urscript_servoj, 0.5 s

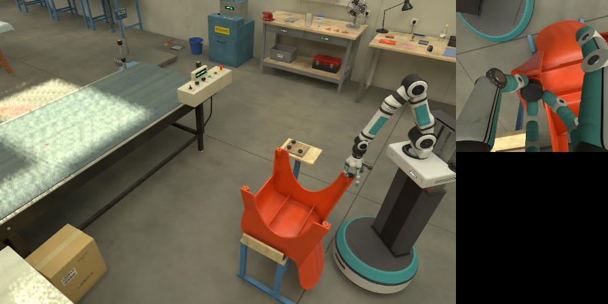R joints 18 20 141 -1 19 10, 372 -102 490, 0 0 -100, 88 -47 0, 29, tips 0 -22 146, 89 -29 145, 13 18 146, -12 18 147, -90 -29 145. Torso joints 805. Base. Camera 1503 1126 1840, -20 -76 -62, -97 25 0
servoj([0.3165, 0.3506, 2.4603, -0.0115, 0.3268, 0.1810])
rq_move(209)
set_thumb([0.000, -0.022, 0.146])
set_index([0.089, -0.029, 0.145])
set_middle([0.013, 0.018, 0.146])
set_ring([-0.012, 0.018, 0.147])
set_little([-0.090, -0.029, 0.145])
set_torso([0.805])
set_base([0.000, 0.000, 0.0000])

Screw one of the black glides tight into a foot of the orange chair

servoj([0.3176, 0.3500, 2.4615, -0.0011, 0.3288, 1.2075])
rq_move(233)
set_thumb([0.000, -0.010, 0.140])
set_index([0.090, -0.029, 0.144])
set_middle([0.007, 0.010, 0.142])
set_ring([-0.006, 0.006, 0.140])
set_base([0.000, 0.000, 0.0002])
